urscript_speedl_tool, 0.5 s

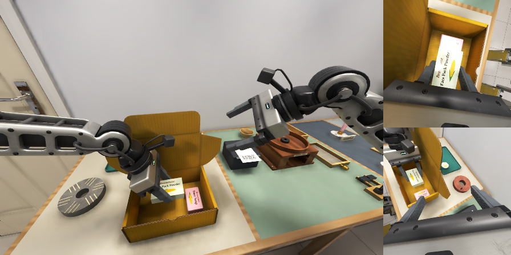R 113 184 310, -67 64 38, 18 -35 92, 110. L -71 340 234, 41 91 8, 19 0 -98, 54. Base. Camera 429, 0 50 87, 100 0 0

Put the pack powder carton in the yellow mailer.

speedl(in_tool([0.000, 0.000, 0.000, 0.00, 0.00, 0.00]), a=5) # right
rq_move(0) # right
speedl(in_tool([-0.047, 0.000, 0.103, 0.00, 0.00, 0.00]), a=5) # left
rq_move(136) # left
set_base([0.000, 0.000, 0.000])
